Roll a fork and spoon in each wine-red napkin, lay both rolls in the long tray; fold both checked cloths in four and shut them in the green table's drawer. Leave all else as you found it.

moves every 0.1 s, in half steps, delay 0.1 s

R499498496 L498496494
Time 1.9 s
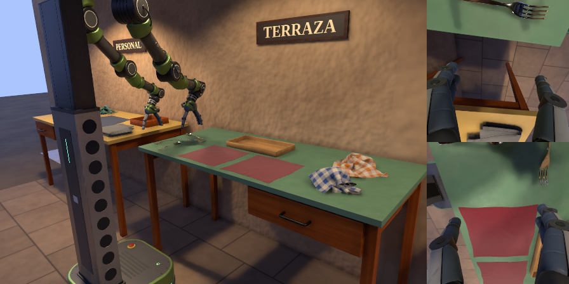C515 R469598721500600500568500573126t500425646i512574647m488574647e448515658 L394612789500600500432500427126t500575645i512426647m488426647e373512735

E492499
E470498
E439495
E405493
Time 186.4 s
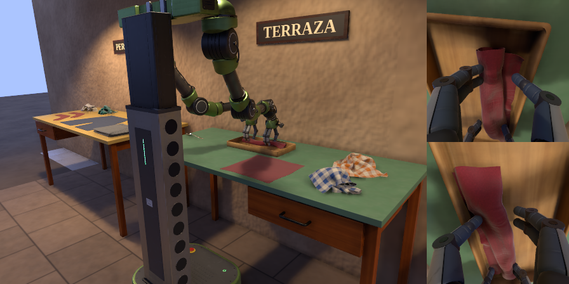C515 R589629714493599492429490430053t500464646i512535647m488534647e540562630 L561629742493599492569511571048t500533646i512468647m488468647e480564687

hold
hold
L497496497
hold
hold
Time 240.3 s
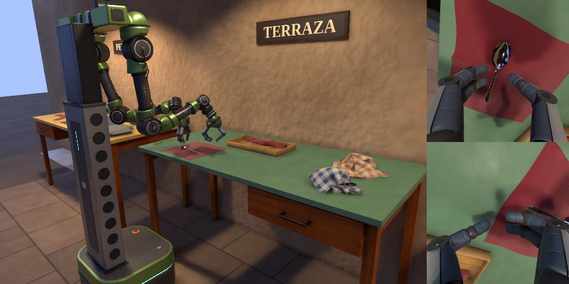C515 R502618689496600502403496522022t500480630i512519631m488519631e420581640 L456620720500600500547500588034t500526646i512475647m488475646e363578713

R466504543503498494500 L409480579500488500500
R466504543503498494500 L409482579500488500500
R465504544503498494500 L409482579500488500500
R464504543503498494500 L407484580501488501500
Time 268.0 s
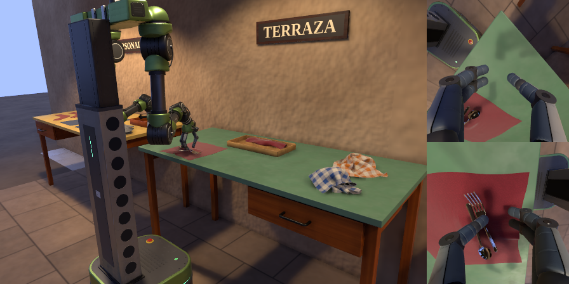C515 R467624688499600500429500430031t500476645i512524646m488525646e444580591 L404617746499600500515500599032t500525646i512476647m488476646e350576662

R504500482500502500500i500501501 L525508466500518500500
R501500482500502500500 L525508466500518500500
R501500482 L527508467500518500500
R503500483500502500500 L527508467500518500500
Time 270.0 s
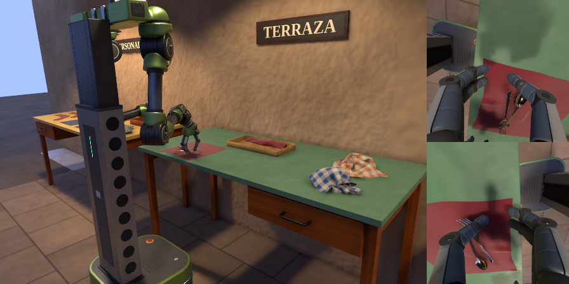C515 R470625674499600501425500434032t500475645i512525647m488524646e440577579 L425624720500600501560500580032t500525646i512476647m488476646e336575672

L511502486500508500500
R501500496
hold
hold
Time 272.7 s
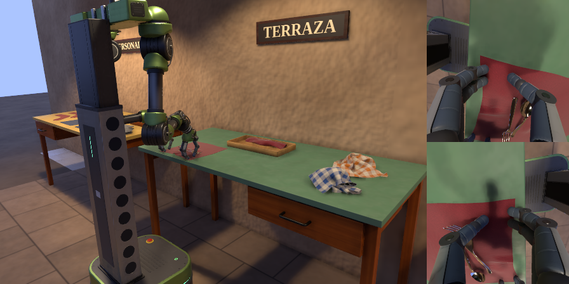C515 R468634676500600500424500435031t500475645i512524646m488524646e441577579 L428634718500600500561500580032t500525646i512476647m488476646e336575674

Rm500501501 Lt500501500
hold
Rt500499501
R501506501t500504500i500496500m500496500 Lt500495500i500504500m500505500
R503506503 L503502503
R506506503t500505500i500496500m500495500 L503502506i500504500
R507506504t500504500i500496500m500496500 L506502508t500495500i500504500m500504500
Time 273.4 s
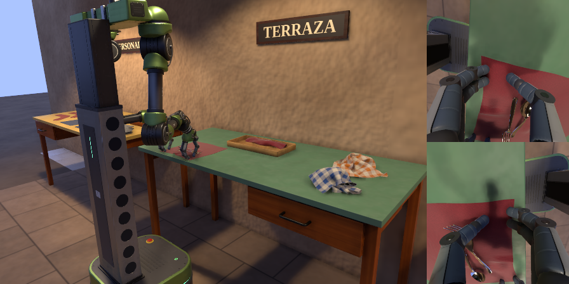C515 R468634676500600501424500435027t500477645i512522646m488521646e441577580 L428634718500600500561500580026t500522645i512478646m488479646e337575674

R507506504t500504500i500496500m500496500 L506502508i500504500m500504500
R507506504t500504500m500496500 L507502507t500496500i500504500m500504500
R507506504t500504501i500496501m500496501 L506502506t500496500i500504500m500504500
R507504504t500503501m500496501 L506502506t500496500i500504500m500504500
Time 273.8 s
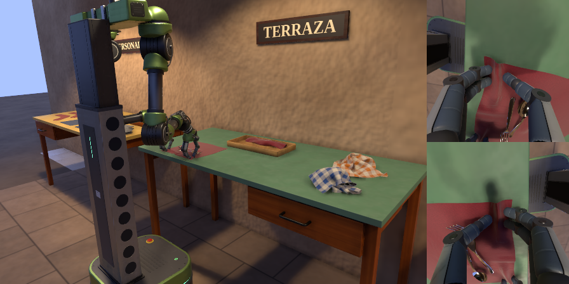C515 R469634677499600501424500435018t500482645i512518646m488516646e441578581 L429634719500600500561500580016t500516645i512483646m488483646e338576674

R507506504t500504501i500496501m500496501 L506502508t500496501i500504501m500504501
R507506504t500505500i500495500m500495500 L506502508t500496501i500504501m500504501
R507506504t500505500i500495500m500495500 L506502508t500495500i500504500m500504500
R507506504t500505500i500495500m500495500 L504502507t500495500i500505500m500505500
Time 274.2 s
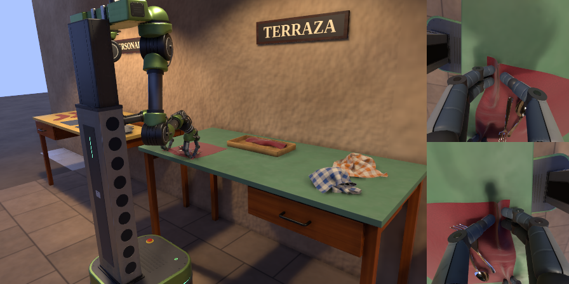C515 R471633678500600501424500435007t500488645i512513647m488512647e441578582 L429634720500600500561500580007t500511646i512487647m488488647e339576674

Rt500504500i500495500m500495500 L504502507t500495500i500505500m500505500
Rt500504500i500496500m500495500 Lt500495500i500505500m500505500
Rt500504500i500495500m500495500 L501504501t500494500i500505500m500506500
R500506500t500503500i500495500m500495500 Lt500499499i500504499m500507499
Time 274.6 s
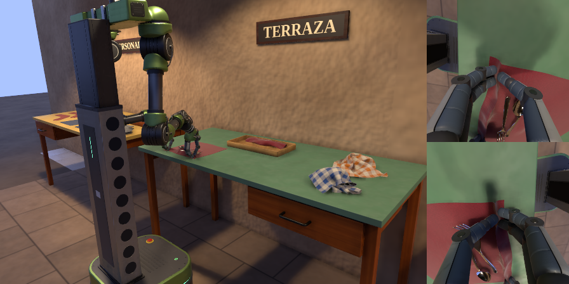C515 R471633679500600501424500435000t500492645i512508647m488506647e441578583 L430633721500600500561500580000t500507646i512490647m488491647e340576674

Rt500500499i500495500m500494500 Lt500493497i500506498m500505498
Rt500500499i500494499m500499499 Lt500485493i500512495m500511495
Rt500506498i500496498m500496498 Lt500478489i500517493m500516493
Rt500514495i500492496m500491496 Lt500477488i500518492m500517492
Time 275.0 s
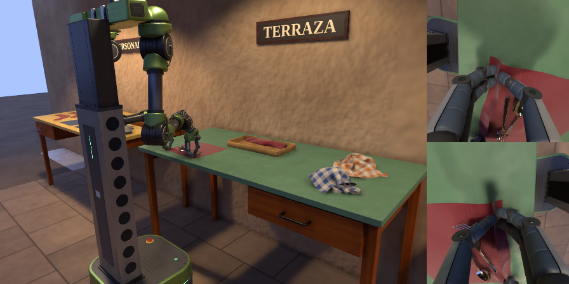C515 R471633679500600501424500435000t500491646i512505647m488504647e441578583 L430633721500600500561500580000t500507647i512491648m488492648e340576674

Rt500520490i500487493m500486493
Rt500521489i500485492m500484492
hold
R500506497
hold
L500504500
R501502499 L500500500
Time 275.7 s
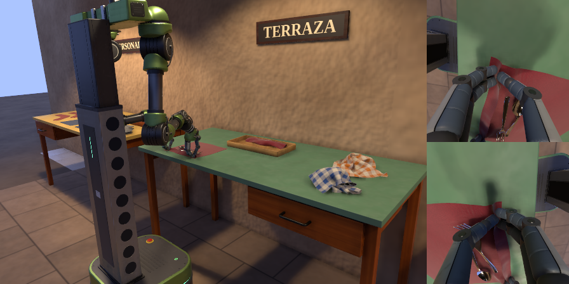C515 R472633679500600501424500435000t500493645i512504646m488504647e441578583 L430633721500600500561500580000t500507647i512491647m488492648e340576674

R503498497497500500500 L500496500499500501500
R506492497496500501500 L501490501497500503500
R510484498496500504500 L504482501497500503500
R513476501496500504500 L504476504496500504500
R514474503496500504500 L506474506496500504500
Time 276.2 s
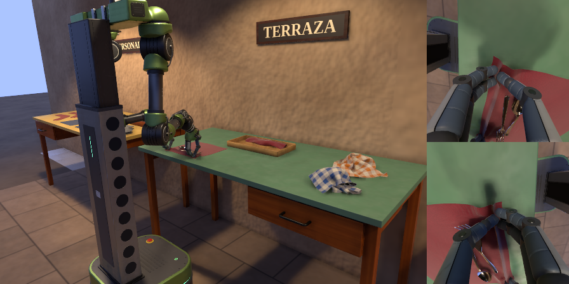C515 R472633679499600499424499435000t500494645i512504646m488504647e440579584 L431632721499600499560501580000t500507646i512492647m488492648e341577674

R516476507494500506500 L507476510494500506500
R520478508493500507500 L509480514492500506500
R523480514493500507500 L510482518492500506500
R523482514493500507500 L510486521492500506500
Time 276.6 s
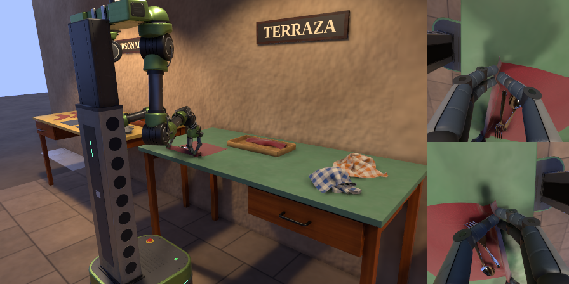C515 R475629680495600497425495435000t500494645i512504646m488504647e440579588 L432628723497600496560505579000t500507646i512492647m488492648e345578675

R524486515493500507500 L512488523493500507500
R524490515493500507500 L513492524493500507500
R526494517493500507500 L514496525493500507500
R526498517493500507500 L514500525493500507500
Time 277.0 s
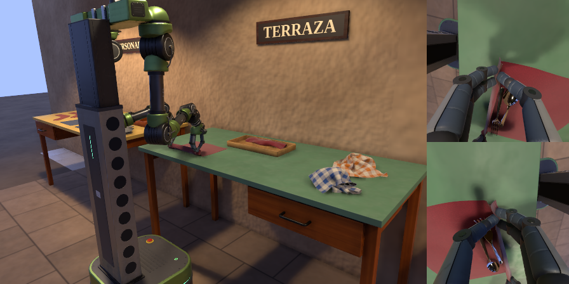C515 R478626683491599493425489435000t500494645i512504646m488504647e441581595 L434626726494599491560511579000t500507646i512492647m488492648e352580677

R528500517493500507500 L516502527493500507500
R527504518492500506500 L516504527493500507500
R527504515493502504500 L516506527493500507500
R526506517493502504500 L516508527496500507500
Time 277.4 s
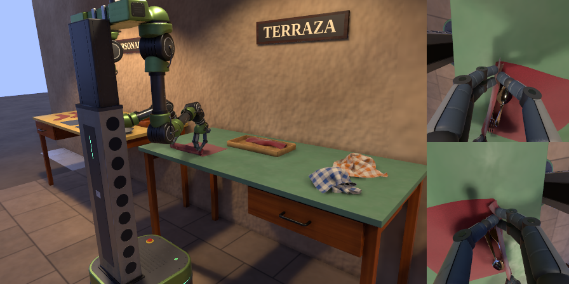C515 R482626686486599490426483435000t500494645i512504646m488504647e444581602 L438626729490599486560517578000t500507646i512492647m488492648e359581680

R526506514496500504500 L516508527496500507500t500478488
R526508514496500504500 L514510525497500506500
R524508512494500503500 L514512525
R521510513 L513514524499500504500
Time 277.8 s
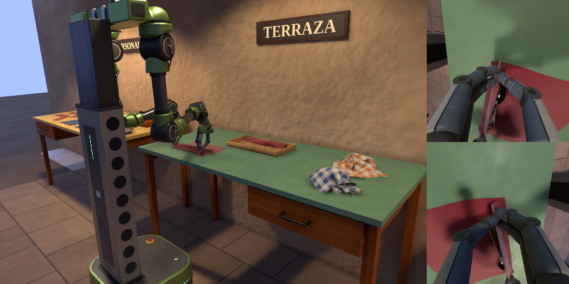C515 R485627690483598487426479436000t500493645i512504646m488504647e446581608 L441628733487598483559521578000t500506646i512492647m488492648e365581684

R520508511496500501500 L510514521499500504500
R517508505 L507512518
R514506503 L504510513
R511504500 L502506510499500501500
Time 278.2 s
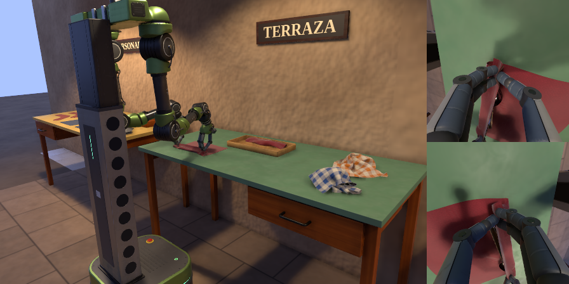C515 R488628692481597485427476436000t500493645i512504646m488504647e448581612 L444630736486597481559523577000t500507646i512492647m488492648e369581686

hold
hold
L493502504501500501500
hold
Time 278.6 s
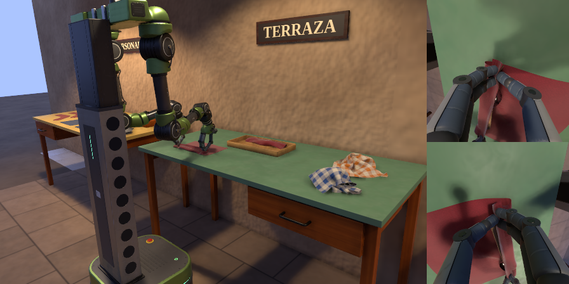C515 R489629693481597485427476436000t500494645i512504646m488504647e449581613 L445630737486597480559524577000t500507646i512492647m488492648e371581687

hold
R506502497 L496500504
R508502500 L500500508
R513502504 L506498511
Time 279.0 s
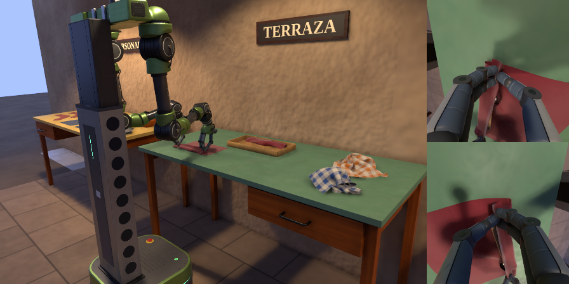C515 R489629693481597485427476436000t500494645i512504646m488504647e449581613 L445630737486597480559524577000t500507646i512492647m488492648e371581687

R516502510497502500500 L510498513
R517502511 L511500514
R517502511 L513502515
R516502510 L511502514
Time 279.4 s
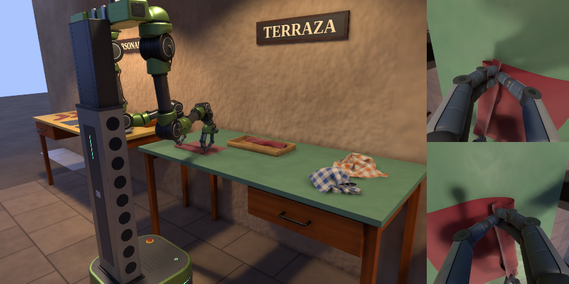C515 R491629695481597485427476436000t500493645i512504646m488504647e450581616 L447630738486597480559524577000t500507646i512492647m488492648e373581688

R513502507 L509502511
R509502503
hold
hold
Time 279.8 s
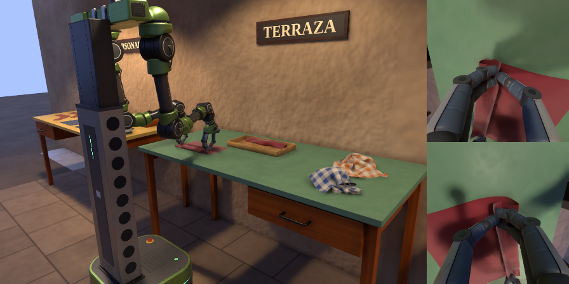C515 R493629697481597485427475437000t500493645i512504646m488504647e451581618 L449631740485597481559524577000t500507646i512492647m488492648e375581690

hold
hold
Rt500516491i500489494m500487493 Lt500481490i500514493m500515493
Rt500503496i500501498m500500497 Lt500496495i500502496m500503496
Rt500487499i500515500m500514499 Lt500513499i500489499m500489499
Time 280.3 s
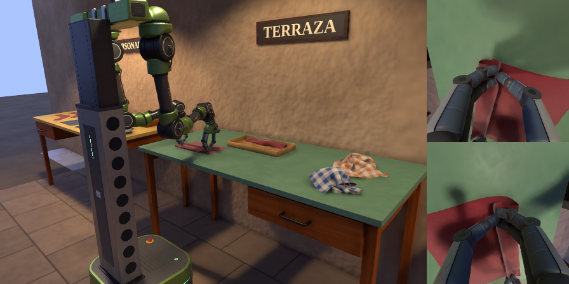C515 R493629697481597485427475437000t500493645i512504646m488504647e452581618 L449631740485597481559524577000t500507646i512492647m488492648e375581690

Rt500481501i500519501m500519501 Lt500519500i500484500m500484500
Rt500481501i500518501m500519501 Lt500519501i500484501m500484501
Rt500490501i500510501m500510501 Lt500510500i500491500m500491500
Rt500497500i500504500 Lt500503500i500497500
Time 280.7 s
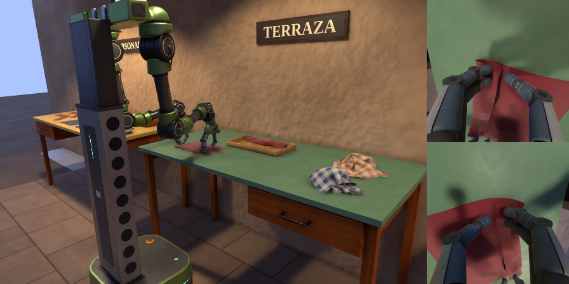C515 R493630697481597484426475437026t500477645i512521646m488521647e451581618 L449631741485597481559524577027t500523646i512479646m488479647e375581690

hold
Rt500501500
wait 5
R499496499 L499496499
R499494499501500499500 L500494500
R500488500 L500488500501500499500
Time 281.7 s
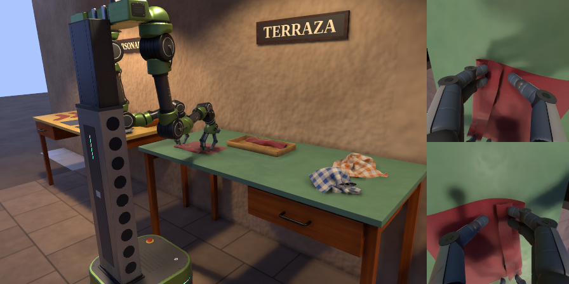C515 R493629697481597484426476437032t500475645i512525646m488524647e451581618 L449631741485597481559524577033t500526646i512475646m488476646e375581690

R500482500503500497500 L503482500503500497500
R504476504504498496500 L506476503506500497500
R510472510506498494500 L511472506507502496500
R520472520508496491500 L521470515510504493500
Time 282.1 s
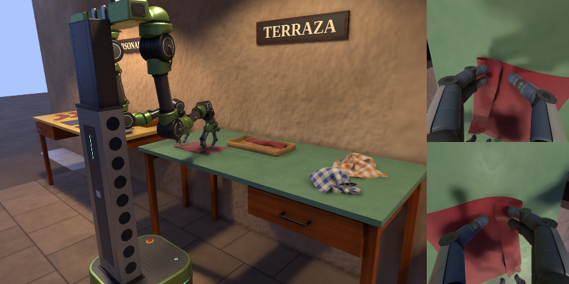C515 R494627697483598486426478436032t500475645i512525646m488524647e451581618 L450628741486598483559522578033t500526646i512475646m488476646e375581690

R530474532510496490500 L530470524511506491500
R539480541511494486500 L540476534513506490500
R544488549511492486500 L547482541514508489500
R549496553513492487500 L553492546514508489500
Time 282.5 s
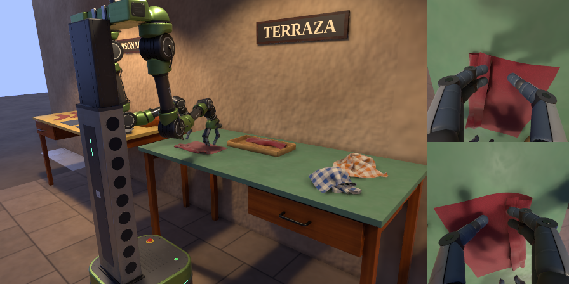C515 R499623703489599491427486433032t500475645i512525646m488524647e453580620 L455624745491599489562514577033t500526646i512475646m488476646e377581691

R551502556513490487500 L556500549514508489500
R549508553513492487500 L553506546514508489500
R544512546511492489500 L547510541511508489500
R534512536508494491500 L537512534508506491500
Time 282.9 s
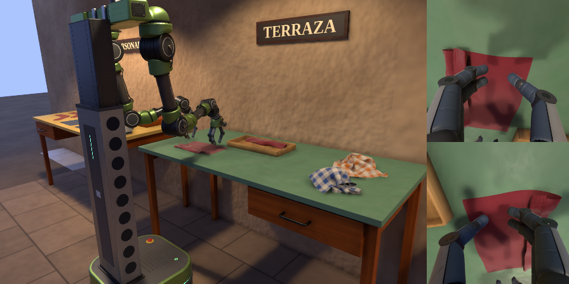C515 R507624712496600497430495429032t500475645i512525646m488524647e456579625 L464624753496600497566505575033t500526646i512475646m488476646e382580695

R524510527506496494500 L527510524506504494500
R516506515504498496500 L517506514504502496500
L509502506503502497500
hold
